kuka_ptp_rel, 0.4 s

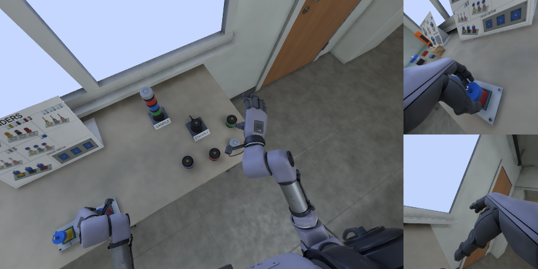R joints -19 14 140 148 50 -125, 457 -266 1124, 72 -13 -68, 57 -46 68, 96, tips 15 -12 123, 26 105 124, 5 106 125, -16 106 122, -40 102 103. L joints -24 8 116 -26 -76 68, 308 389 917, 1 -1 -100, -49 -87 1, 52, tips 15 -13 124, 24 -80 125, 5 -80 125, -11 -40 66, -27 -38 59. Torso joints 598. Base. Camera 213 -19 1685, 34 -12 -93, -34 -94 0

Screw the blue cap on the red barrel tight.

R: PTP_REL {A1 -0.18, A2 0.01, A3 0.09, A4 -0.05, A5 -0.01, A6 0.05}
L: PTP_REL {A1 11.20, A2 -3.90, A3 -8.88, A4 -5.77, A5 -22.13, A6 25.92}
L: GRIP(52.3)
